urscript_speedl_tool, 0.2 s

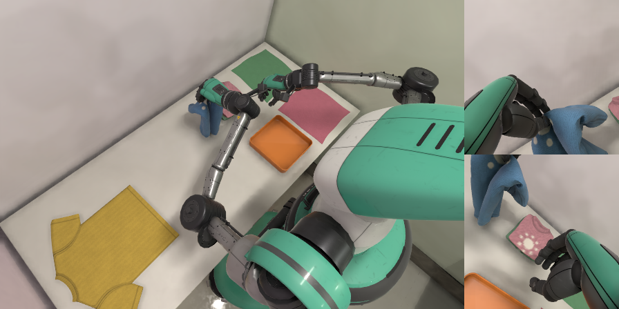R 209 798 654, 0 100 1, -77 0 63, 21, tips 15 28 125, 21 64 125, 4 64 125, -13 65 122, -28 67 109. L -11 756 621, -32 90 30, 63 44 -64, 0, tips 13 -40 125, 21 -55 125, 4 -54 126, -12 -48 122, -27 -50 109. Base. Camera 992, 9 88 46, 100 -10 0

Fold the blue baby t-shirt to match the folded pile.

speedl(in_tool([0.000, 0.000, 0.000, 0.00, 0.00, 0.00]), a=5) # right
rq_move(200) # right
set_thumb([0.000, 0.000, 0.000]) # right
set_index([0.000, 0.000, 0.000]) # right
set_middle([0.000, 0.000, 0.000]) # right
set_ring([0.000, 0.000, 0.000]) # right
set_little([0.000, 0.000, 0.000]) # right
speedl(in_tool([0.000, 0.000, 0.000, 0.00, 0.00, 0.00]), a=5) # left
rq_move(255) # left
set_thumb([0.000, 0.000, 0.000]) # left
set_index([0.000, 0.000, 0.000]) # left
set_middle([0.000, 0.000, 0.000]) # left
set_ring([0.000, 0.000, 0.000]) # left
set_little([0.000, 0.000, 0.000]) # left
set_base([0.000, 0.000, 0.00])
